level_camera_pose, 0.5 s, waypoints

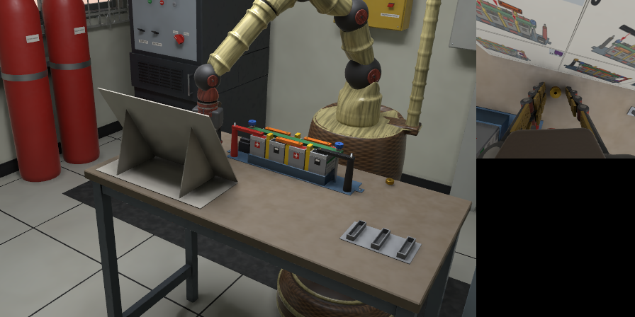R -84 689 1472, 0 100 1, -96 0 29, 45. Base. Camera 713, 1 42 91, 100 -2 0
R479672618500600501404500529045 B500500500

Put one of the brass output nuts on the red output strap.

R479673618
